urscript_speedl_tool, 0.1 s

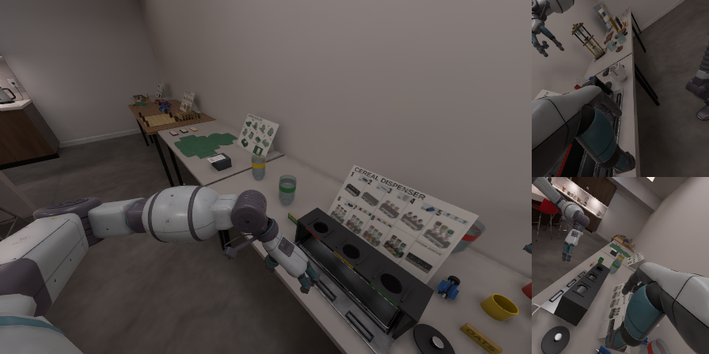R 570 325 171, -15 97 20, -58 -25 78, 60, tips 21 3 153, 21 112 154, 8 55 93. L 64 538 271, 4 99 11, -89 -1 46, 85, tips 21 -5 153, 30 -110 155, 6 -111 154. Base. Camera 683, 0 56 83, 100 0 0

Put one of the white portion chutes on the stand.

speedl(in_tool([0.000, 0.000, 0.000, 0.00, 0.00, 0.00]), a=5) # right
rq_move(126) # right
set_thumb([0.000, 0.000, 0.000]) # right
set_index([0.000, 0.000, 0.000]) # right
set_middle([0.000, 0.000, 0.000]) # right
speedl(in_tool([0.028, -0.229, -0.027, 0.03, 0.11, 0.30]), a=5) # left
rq_move(73) # left
set_thumb([0.000, 0.000, 0.000]) # left
set_index([0.000, 0.000, 0.000]) # left
set_middle([0.000, 0.000, 0.000]) # left
set_base([0.000, 0.000, 0.00])
